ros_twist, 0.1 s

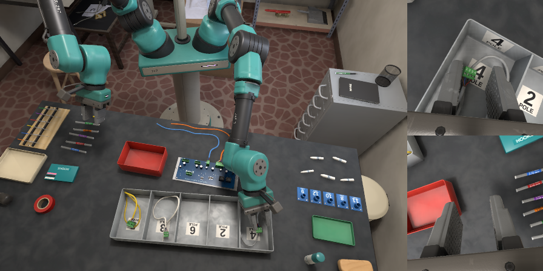R 601 -334 212, 50 -26 -83, -46 -89 0, 35. L 975 160 82, 72 9 -69, 13 -99 0, 30. Camera 1119 -29 851, -53 6 -85, 13 99 -1

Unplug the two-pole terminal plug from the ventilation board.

right_twist: {linear: {x: 0.000, y: 0.000, z: 0.000}, angular: {x: 0.00, y: 0.00, z: 0.00}}
right_gripper: {position: 0.036}
left_twist: {linear: {x: -0.085, y: -0.038, z: 0.122}, angular: {x: 0.03, y: 0.07, z: -0.12}}
left_gripper: {position: 0.025}
